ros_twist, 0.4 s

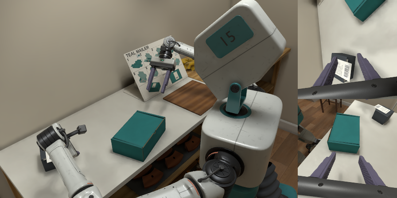R 514 -242 959, -4 71 -70, 100 6 0, 70. L 605 268 945, 43 -54 -73, -76 22 -61, 60. Base. Camera -58 747 1606, 45 -72 -52, -86 -50 -5

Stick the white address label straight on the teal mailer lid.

right_twist: {linear: {x: 0.000, y: 0.000, z: 0.000}, angular: {x: 0.00, y: 0.00, z: 0.00}}
right_gripper: {position: 0.070}
left_twist: {linear: {x: 0.058, y: 0.101, z: -0.008}, angular: {x: 0.27, y: -0.60, z: -0.06}}
left_gripper: {position: 0.060}
cmd_vel: {linear: {x: 0.000, y: 0.000}, angular: {z: 0.000}}
